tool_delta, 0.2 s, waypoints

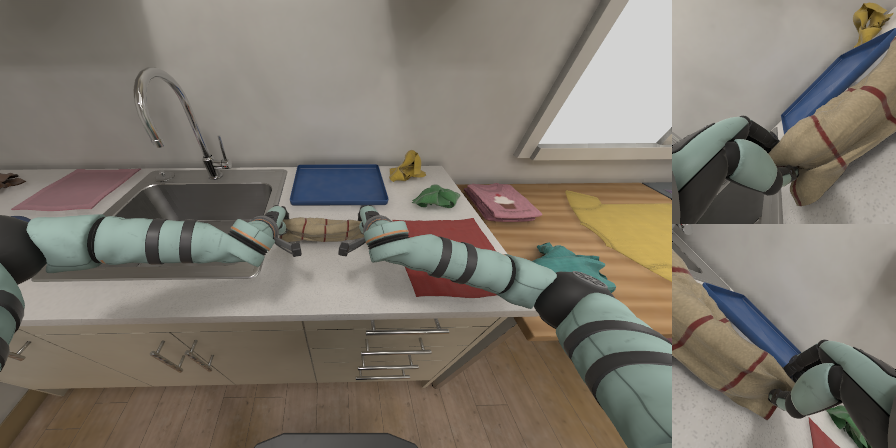R 71 415 432, -5 91 42, 0 -42 91, 1, tips 13 35 103, 18 49 105, 3 49 105. L -135 415 431, 5 91 42, 0 42 -91, 0, tips 13 -36 102, 17 -48 104, 3 -47 104. Base. Head 0 35. Camera 1364, 0 68 73, 100 0 0

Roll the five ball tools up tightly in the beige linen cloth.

R499495499500500500499t501510496i498491497m500495498 L500505499t501490496i500508497m500501499 B500500500
